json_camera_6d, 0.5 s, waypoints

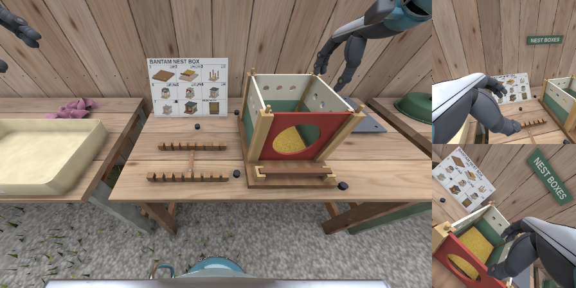R 278 -165 360, 8 62 78, -5 -78 63, 66, tips 15 6 124, 24 87 125, 6 87 125. L -293 -138 209, 63 35 70, 17 81 -56, 66, tips 15 -6 124, 24 -87 126, 7 -88 125. Base. Head 0 48. Camera 532, 0 -67 -74
{"right": {"position": [0.278, -0.165, 0.360], "rotation": [-0.996, 0.086, 0.029, -0.049, -0.778, 0.626], "gripper": 0.066, "thumb": [0.015, 0.006, 0.124], "index": [0.024, 0.087, 0.125], "middle": [0.006, 0.087, 0.125]}, "left": {"position": [-0.293, -0.138, 0.209], "rotation": [0.762, -0.465, -0.451, 0.167, 0.814, -0.557], "gripper": 0.066, "thumb": [0.015, -0.006, 0.124], "index": [0.024, -0.087, 0.126], "middle": [0.007, -0.088, 0.125]}, "base": [0.000, 0.000, 0.000], "head": [0.001, 0.838]}

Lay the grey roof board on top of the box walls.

{"right": {"position": [0.280, -0.165, 0.360], "rotation": [-0.996, 0.086, 0.022, -0.054, -0.784, 0.619], "gripper": 0.066, "thumb": [0.015, 0.006, 0.124], "index": [0.024, 0.088, 0.125], "middle": [0.006, 0.088, 0.125]}, "left": {"position": [-0.291, -0.139, 0.209], "rotation": [0.766, -0.458, -0.452, 0.161, 0.817, -0.554], "gripper": 0.066, "thumb": [0.015, -0.006, 0.124], "index": [0.024, -0.087, 0.126], "middle": [0.007, -0.088, 0.126]}, "base": [0.021, -0.074, -0.006], "head": [-0.004, 0.838]}
